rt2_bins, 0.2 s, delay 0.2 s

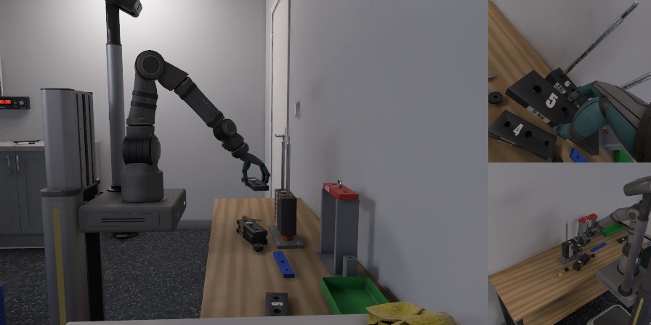R 426 112 203, 0 5 -100, 99 12 0, 43, tips 13 13 104, 20 67 105, 5 71 105. Base. Camera 346 -1184 438, 3 99 -13, 100 -3 0

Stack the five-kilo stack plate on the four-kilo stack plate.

0 126 127 115 127 129 130 166 126 128 128 128 128 127 128 128 128 128 128 128
